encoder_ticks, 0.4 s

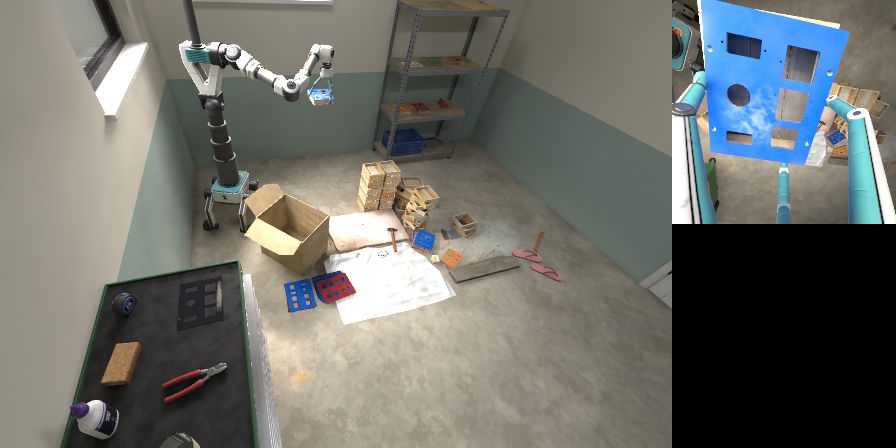R joints -46 61 73 104 74 -116 73, 197 -739 1059, 0 0 -100, 3 -100 0, 145, tips 0 -118 190, 46 30 205, -55 31 200. Torso joints 434. Base. Camera -1872 -935 1911, 71 1 -71, 9 -99 7
1522,2738,2883,3234,2894,732,2876,145,0,-118,190,46,30,205,-55,31,200,434,0,0,2048

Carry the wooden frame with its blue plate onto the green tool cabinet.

1523,2738,2884,3232,2897,732,2875,130,0,-105,197,33,11,204,-51,30,200,434,-114,16,2151
